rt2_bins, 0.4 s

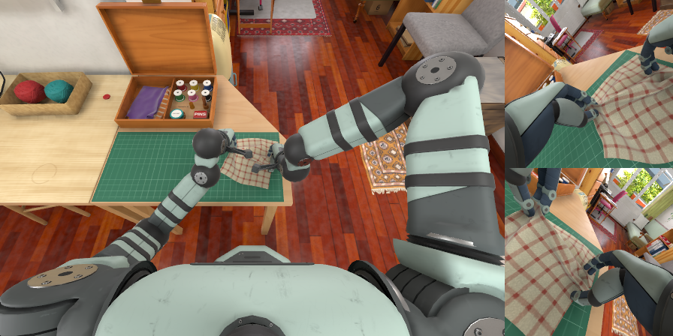R 453 -62 774, 6 22 -97, 99 -12 3, 44, tips 12 11 105, 20 68 105, 5 67 105, -9 34 55. L 475 65 812, -1 -11 -99, -100 2 1, 0, tips 13 -38 103, 21 -45 105, 5 -47 104, -8 -36 47. Base. Head 0 62. Camera 118 0 1367, 47 0 -89, 0 -100 0

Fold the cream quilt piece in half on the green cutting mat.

0 128 128 123 128 128 128 117 128 128 128 128 128 128 128 128 128 128 128 128 128 128 128 128 128 128 255 128 128 128 128 128 128 128 128 128 128 128 128 128 128 128 128 128
